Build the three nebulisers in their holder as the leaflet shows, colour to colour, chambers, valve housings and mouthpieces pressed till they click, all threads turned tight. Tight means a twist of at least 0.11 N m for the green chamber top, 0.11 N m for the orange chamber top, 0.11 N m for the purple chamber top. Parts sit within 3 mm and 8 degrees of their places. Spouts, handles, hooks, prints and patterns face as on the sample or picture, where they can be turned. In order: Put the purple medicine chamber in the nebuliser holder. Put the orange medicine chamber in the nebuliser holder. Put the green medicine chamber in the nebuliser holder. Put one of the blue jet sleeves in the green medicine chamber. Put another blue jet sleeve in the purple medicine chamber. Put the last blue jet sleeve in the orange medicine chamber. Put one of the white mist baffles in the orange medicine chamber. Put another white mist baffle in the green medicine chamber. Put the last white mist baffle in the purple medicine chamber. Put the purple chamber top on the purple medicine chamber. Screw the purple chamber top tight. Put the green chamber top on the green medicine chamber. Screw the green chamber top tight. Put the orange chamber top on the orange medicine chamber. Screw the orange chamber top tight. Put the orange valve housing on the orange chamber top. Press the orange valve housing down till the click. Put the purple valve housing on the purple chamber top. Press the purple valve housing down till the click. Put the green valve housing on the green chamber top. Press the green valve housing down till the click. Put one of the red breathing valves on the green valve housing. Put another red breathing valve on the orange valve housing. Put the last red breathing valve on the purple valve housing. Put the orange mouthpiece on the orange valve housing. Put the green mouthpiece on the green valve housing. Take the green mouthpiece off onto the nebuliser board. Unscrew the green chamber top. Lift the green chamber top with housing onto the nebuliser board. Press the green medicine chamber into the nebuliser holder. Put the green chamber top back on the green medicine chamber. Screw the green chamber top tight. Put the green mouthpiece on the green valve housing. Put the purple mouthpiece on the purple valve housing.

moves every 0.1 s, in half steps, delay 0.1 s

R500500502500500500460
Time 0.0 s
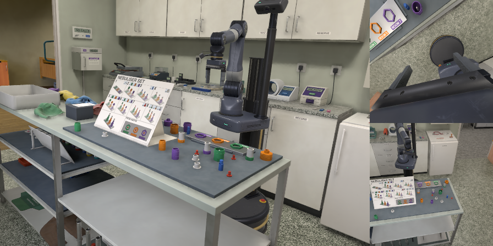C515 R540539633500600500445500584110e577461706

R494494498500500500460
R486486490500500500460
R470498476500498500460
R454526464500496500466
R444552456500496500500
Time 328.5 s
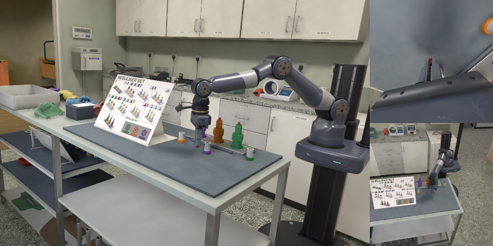C515 R515589524500600499482501598007e593509549

R512426564500510500500
R512438580500512500500
R513448588500512500500
R515456592500512500500
R515462592500512500500
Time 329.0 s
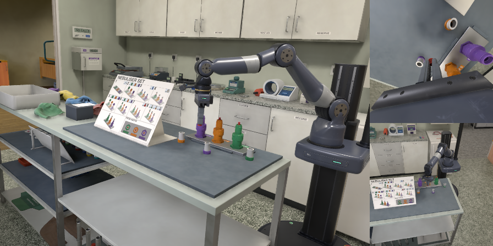C515 R518570545500600499492501600007e599496559

R515466596502512498500
R515472596502512498500
R515480590500510500500
R512492582500506500500
R508504556
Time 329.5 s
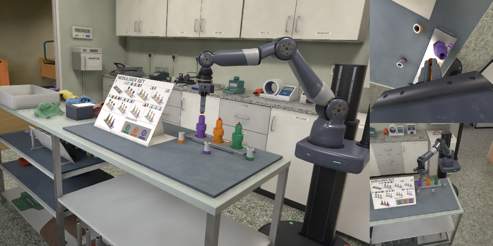C515 R521563570500600499502501600007e603489570

R506514530
R504512512
hold
hold
hold
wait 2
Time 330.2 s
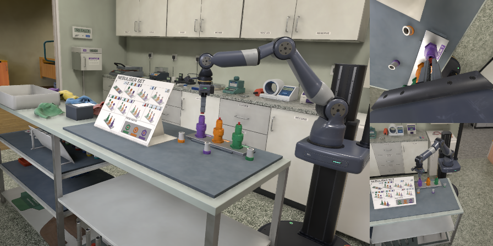C515 R522565576500600499503501600007e604489574

hold
R502500498
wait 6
R502496500500502508500
R504496500500500516500
R506494500500500518500
R506496500500500516500
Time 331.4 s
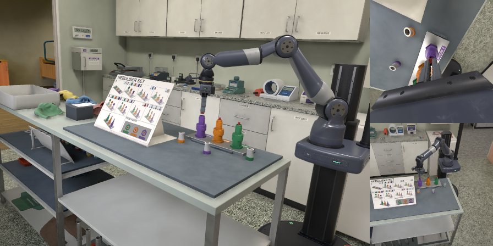C515 R522565575495600499503501600007e607486574

R504496500500500510500
hold
hold
hold
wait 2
R500506500
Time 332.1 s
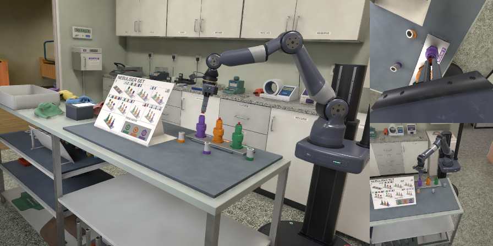C515 R522565575487599499503501600007e611482574

R500514500
R502516500
R502514500
hold
hold
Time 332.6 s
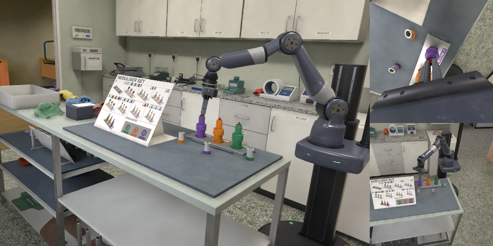C515 R522568575487599499503501600007e610483574

R502502500500500500510
R502502500500500500509
hold
hold
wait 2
R500484500
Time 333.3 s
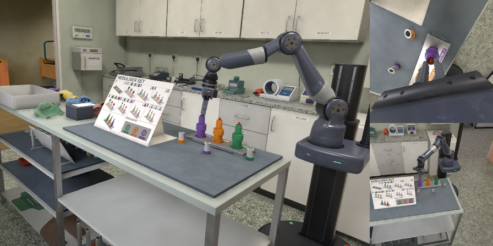C515 R522568575487599499503501600016e610483574

R498472498500500500523
R486472490500502500500
R472486482500504500500
R456510474500508498500
R444532468500512498500
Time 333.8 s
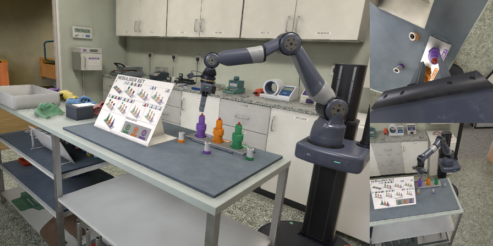C515 R519564573487599499504501600038e608485573

R438550464500516498500
R440556466500516498500
R446556470500514498500
R452550472500510500500
R468540480500506500500
